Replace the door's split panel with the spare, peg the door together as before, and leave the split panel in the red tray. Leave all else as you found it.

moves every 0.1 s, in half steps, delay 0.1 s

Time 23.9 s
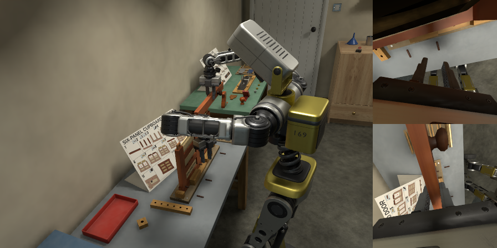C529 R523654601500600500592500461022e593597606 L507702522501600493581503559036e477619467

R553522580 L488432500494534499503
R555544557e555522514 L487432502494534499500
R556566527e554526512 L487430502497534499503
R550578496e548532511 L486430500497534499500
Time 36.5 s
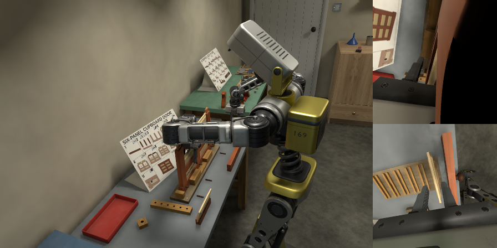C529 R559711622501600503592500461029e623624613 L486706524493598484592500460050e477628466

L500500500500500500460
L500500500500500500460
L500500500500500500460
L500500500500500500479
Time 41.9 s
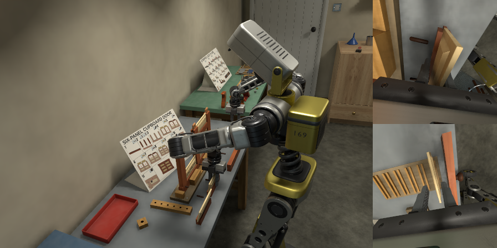C529 R559711622501600503592500461029e623623613 L514734510493598484592500460021e480645468

hold
hold
hold
hold
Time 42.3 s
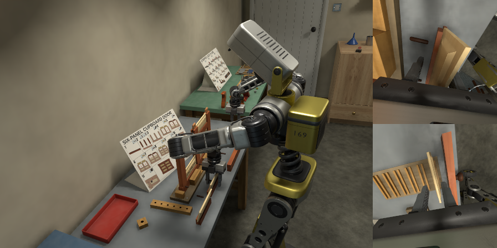C529 R559711622501600503592500461029e623623613 L514734510493599485592500460050e480645467

L500486500
L500468500e494476502
L498448501
L500438500
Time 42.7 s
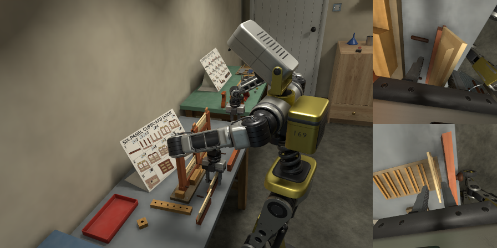C529 R559711622501600503592500461029e623623613 L514730510493599485592500460050e480643467

L500434500
L500432500498500501497
L490426507500500500500
L477416515502500499495
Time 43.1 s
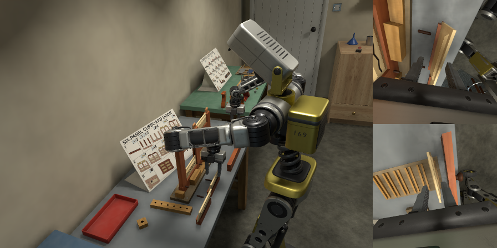C529 R559711622501600503592500461029e623623613 L514716510493599485592500460049e477635465

L467412522505500497500
L463414527508500494496e491448472
L459414529509500496500e495450474
L456414531509500496497e498454479
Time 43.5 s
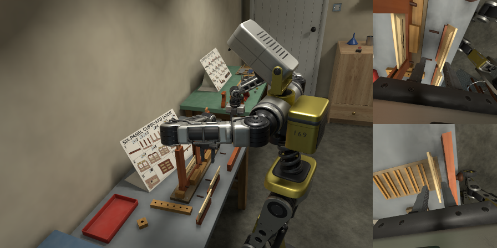C529 R559711622501600503592500461029e623623613 L507698514495599489592500460040e475624460

L456414531508500497500
L456414531508500497496
L458414530509500496500
L457416529509500496497
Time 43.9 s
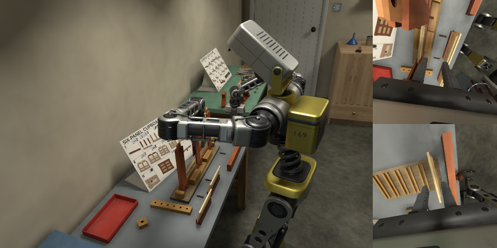C529 R559711622501600503592500461029e623624613 L498679521498600495592500460033e475615456

L457428529508500497500
L461448528507500496500
L474502519
L488560508e497522502
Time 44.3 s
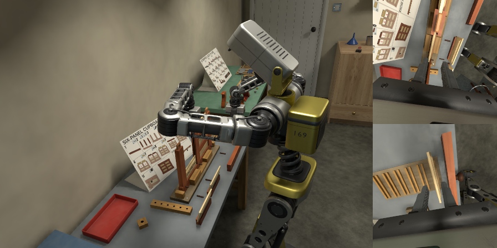C529 R559711622501600503592500461029e623624613 L489663527501600502592500460030e476610455

L498590501
L502594499501500502500
L502594499502500503500
L500592500504500507500
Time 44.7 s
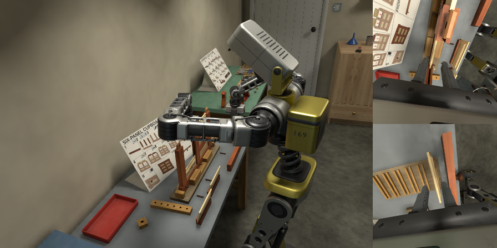C529 R559711622501600503592500461029e623623613 L487679528501600502592500460030e475617456

L501584502504500507500e501536504
L500574500504500507500e502530506
L500566500e502524506
L500562500e503528508
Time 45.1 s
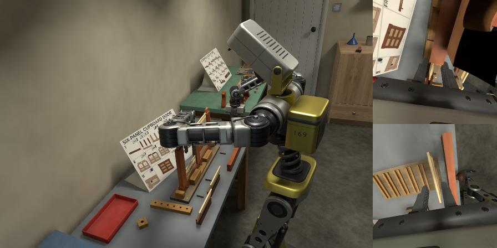C529 R559711622501600503592500461029e623623613 L487697528496600505592505460030e475625457

L500556500
L500552500
L500542500
L500528500
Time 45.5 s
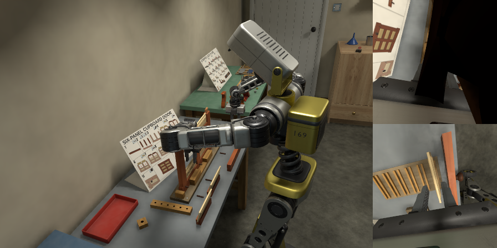C529 R559711622501600503592500461029e623624613 L487710528496600505592506460030e476632459

L500514500
hold
hold
hold
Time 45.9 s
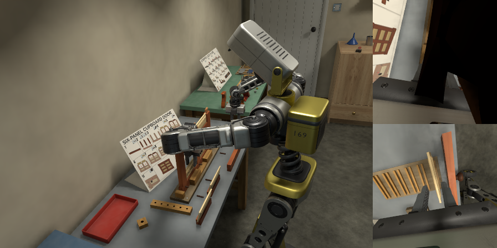C529 R559711622501600503592500461029e623624613 L487714528496600505592506460030e476634460

hold
hold
hold
hold
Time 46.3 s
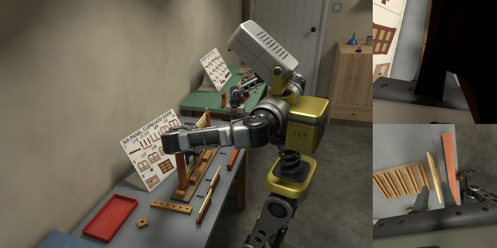C529 R559711622501600503592500461029e623624613 L487714528496600505592506460030e476634460

hold
hold
hold
hold
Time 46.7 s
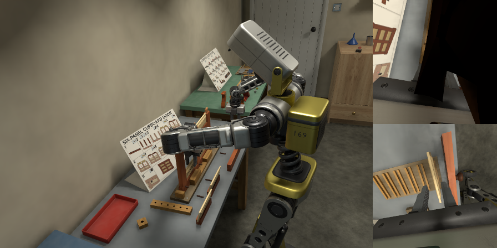C529 R559711622501600503592500461029e623624613 L487714528496600505592506460030e476634459

hold
hold
hold
hold
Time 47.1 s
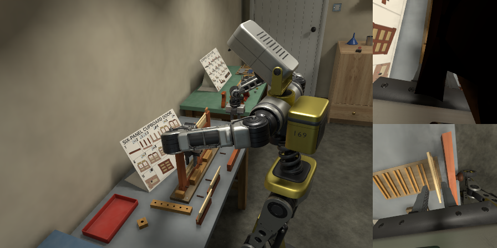C529 R559711622501600503592500461029e623624613 L487714528496600505592506460030e476634459

hold
hold
hold
hold
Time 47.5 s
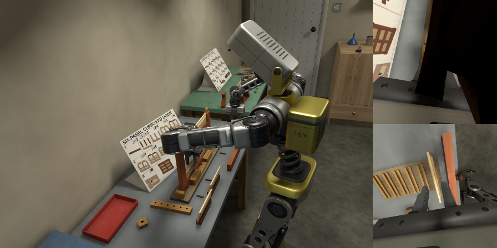C529 R559711622501600503592500461029e623624613 L487714528496600505592506460030e476634459

hold
hold
hold
hold
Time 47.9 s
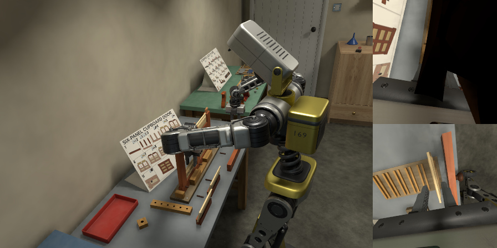C529 R559711622501600503592500461029e623624613 L487714528496600505592506460030e476634459

hold
hold
hold
hold
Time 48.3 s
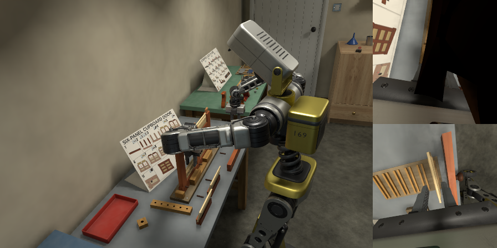C529 R559711622501600503592500461029e623624613 L487714528496600505592506460030e476634459

hold
R503518508
R505538516
R508550516e488514500
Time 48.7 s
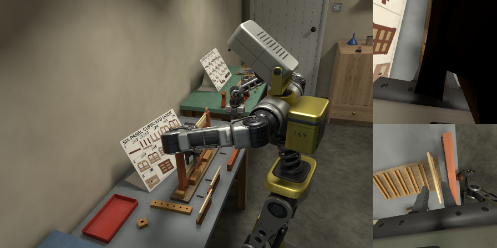C529 R559712622501600503592500461029e623624613 L487714528496600505592506460030e476634459

R506552513e484512501
R503550508e481516500
R499546503e481516500
R500534500
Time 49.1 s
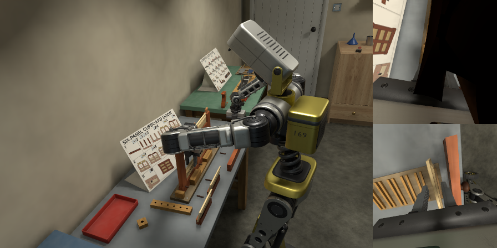C529 R561723625501600502592500461029e619628613 L487714528496600505592506460030e476634460

R500522500
R500510500
hold
R500500500
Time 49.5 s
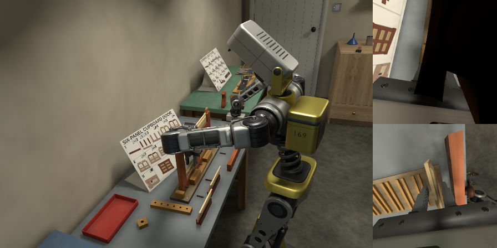C529 R561729625501600503592500461029e616630613 L487714528496600505592506460030e476634459

R500500500501500502471 L500500500500500500470
hold
hold
hold
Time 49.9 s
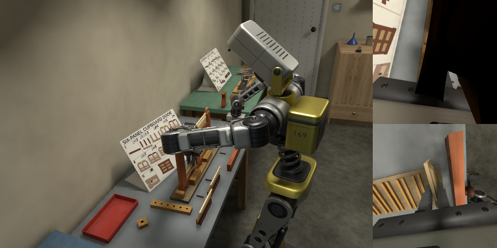C529 R561729625501600503592501461013e617630613 L487714528496600505592506460012e476634459

R500498500 L500498500
R500486500 L500478500
R499470498 L500454500
R488454486 L500440500
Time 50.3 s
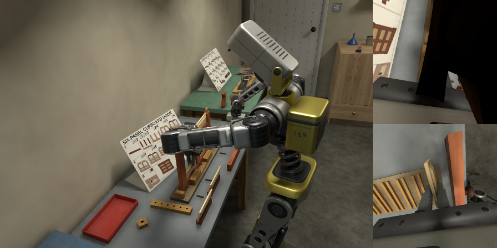C529 R561728625501600503592501461013e617629613 L487712528496600505592506460012e476633459

R479444471 L499436498
R465438454 L497434499497500499500e497462495
R454438442 L500432500498500497500e498462497
R450438435e484486501 L501420502497500495500e499460496
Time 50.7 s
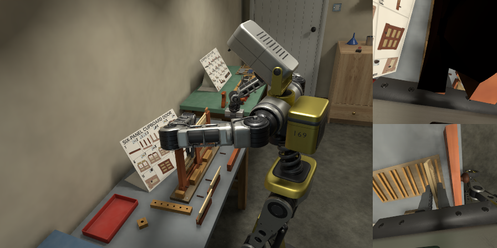C529 R556716619500600503592501461013e619625613 L487699528496600505592505460012e475626457

R449438433e465478501 L500408500494498492500e501458497
R452440434e454470499 L500400500e501456494
R447438434e450470497 L500400500e503452493
R452440434497500499500e451474494 L502402499
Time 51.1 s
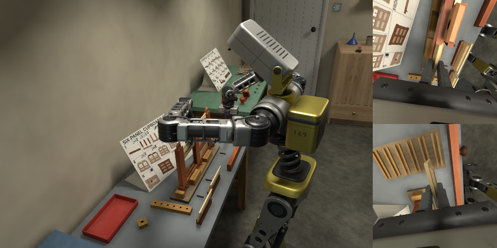C529 R545702605500600503592501461013e611620614 L487679528501600503592500461012e475617456

R450438435e447474492 L500400500
R450440435e442472488 L500400500
R449440433e437472484 L496408498
R449440433 L473452484502500503500
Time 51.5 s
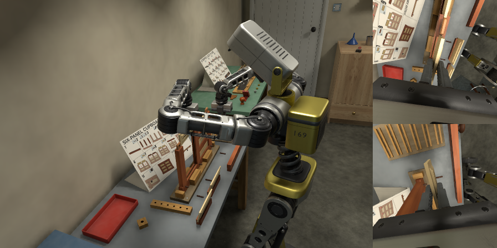C529 R534689591501600503592500461013e599614612 L487657528501600502592500461012e476607456

R449438433 L444498470504500507500
R449440433 L426534460506500513500
R449438433 L421550456508500519500
R450438435500500500500 L421556456508500519500
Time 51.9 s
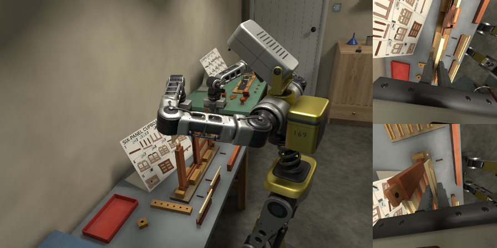C529 R523676576501600502592500461013e586608607 L477654523496600505592506461012e476607448

R450440435 L422554458505500516500
R450440435 L421556456504500514500e504524447
R450440435 L421556456505500516500e506522448
R448444432 L424556457507500514500e507528452
